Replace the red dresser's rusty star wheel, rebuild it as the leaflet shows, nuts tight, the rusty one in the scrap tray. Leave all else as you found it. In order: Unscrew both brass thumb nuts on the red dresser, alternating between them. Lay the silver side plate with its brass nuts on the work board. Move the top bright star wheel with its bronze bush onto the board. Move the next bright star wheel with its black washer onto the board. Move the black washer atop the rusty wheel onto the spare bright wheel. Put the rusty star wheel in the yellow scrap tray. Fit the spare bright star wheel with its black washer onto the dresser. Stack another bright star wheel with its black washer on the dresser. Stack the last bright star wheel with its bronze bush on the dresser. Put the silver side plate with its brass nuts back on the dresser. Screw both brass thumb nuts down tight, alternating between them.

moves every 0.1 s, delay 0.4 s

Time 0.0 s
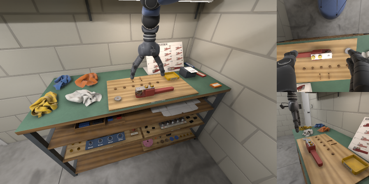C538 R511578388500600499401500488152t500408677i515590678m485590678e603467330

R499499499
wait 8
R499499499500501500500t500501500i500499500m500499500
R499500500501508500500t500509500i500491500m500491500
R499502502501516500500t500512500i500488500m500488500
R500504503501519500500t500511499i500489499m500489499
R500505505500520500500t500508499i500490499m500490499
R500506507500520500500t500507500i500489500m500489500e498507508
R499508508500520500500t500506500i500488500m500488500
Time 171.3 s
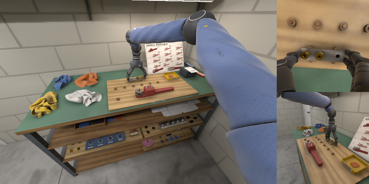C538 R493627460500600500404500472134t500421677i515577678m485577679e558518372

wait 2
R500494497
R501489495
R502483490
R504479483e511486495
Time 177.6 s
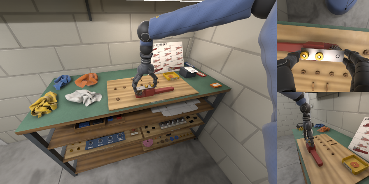C538 R509613406500600500404500471130t500422677i515575679m485575679e600494353

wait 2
R499500499t500511502i500491501m500492501
Rt500499500i500500501m500500501
Rt500499500i500501500m500501500
Rt500498500i500503500m500503500
Rt500497500i500503500m500503500
Rt500495500i500505500m500505500
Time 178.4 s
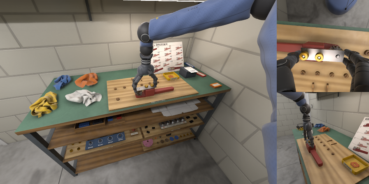C538 R509614406500600500404500471133t500421677i515577679m485576679e600495354

Rt500497500
hold
hold
hold
Rm500500499
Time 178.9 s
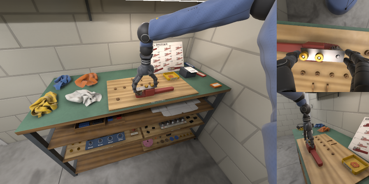C538 R509614406500600500404500471142t500416677i515581678m485581679e600495354

hold
R499494499
R499487498m500501500
R499481498
R499478498e500489494
R499481499500489500500t500508500i500493500m500491500e498488493
R499489499500470500500t500512500i500489500m500488500e496489494
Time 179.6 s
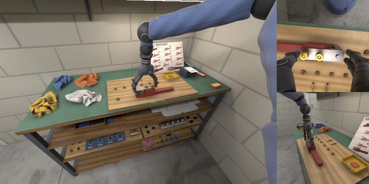C538 R509613406500600500404500471144t500416677i515582678m485582678e600495354

R500496499500456499500i500489500m500489500e495490496
R499497500500452499500t500507500i500490500m500489500e494489496
R499498499500451500500t500504500i500489500m500488500
R499498499500452500500t500505500i500489500m500488500e495490494
